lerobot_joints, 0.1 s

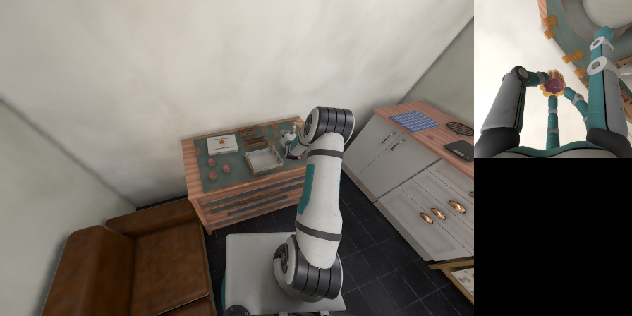R joints 14 50 103 -1 -42 -94, 788 -178 193, 91 -22 -35, 21 98 -7, 36, tips 0 -26 145, 96 -31 143, 15 21 146, -15 21 146, -96 -31 143. Torso joints 838. Base. Camera 20 184 899, 64 -2 -77, -3 -100 0
{"j1.pos": 13.9, "j2.pos": 49.5, "j3.pos": 103.4, "j4.pos": -0.5, "j5.pos": -42.5, "j6.pos": -94.1, "grip.pos": 23, "thumb_x.pos": 0.0, "thumb_y.pos": -25.7, "thumb_z.pos": 145.5, "index_x.pos": 95.6, "index_y.pos": -30.9, "index_z.pos": 142.8, "middle_x.pos": 15.4, "middle_y.pos": 21.5, "middle_z.pos": 145.8, "ring_x.pos": -15.4, "ring_y.pos": 20.9, "ring_z.pos": 145.6, "little_x.pos": -95.6, "little_y.pos": -30.9, "little_z.pos": 142.8, "t1.pos": 837.8, "forward.pos": 0.0, "left.pos": 0.0, "turn_left.pos": 0.0}

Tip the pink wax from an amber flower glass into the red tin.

{"j1.pos": 16.8, "j2.pos": 56.2, "j3.pos": 95.9, "j4.pos": 0.0, "j5.pos": -51.0, "j6.pos": -96.8, "grip.pos": 14, "thumb_x.pos": 0.0, "thumb_y.pos": -11.9, "thumb_z.pos": 139.1, "index_x.pos": 101.1, "index_y.pos": -32.5, "index_z.pos": 138.9, "middle_x.pos": 7.9, "middle_y.pos": 10.9, "middle_z.pos": 140.5, "ring_x.pos": -7.9, "ring_y.pos": 11.6, "ring_z.pos": 140.3, "little_x.pos": -101.0, "little_y.pos": -32.5, "little_z.pos": 138.9, "t1.pos": 837.8, "forward.pos": 0.1, "left.pos": -0.2, "turn_left.pos": 0.0}
